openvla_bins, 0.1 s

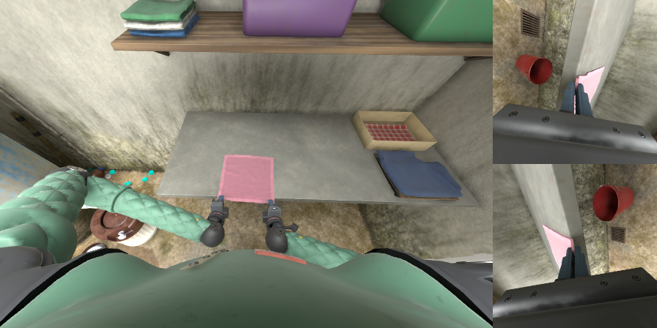R 113 184 773, 1 -41 91, -1 91 41, 3. L -119 167 783, 2 -41 91, 1 -91 -41, 5. Base. Head 0 55. Camera 1571, 0 -57 -82

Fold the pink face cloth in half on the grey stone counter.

129 123 126 120 128 128 0 128 124 126 121 129 130 15 128 128 128 128 128
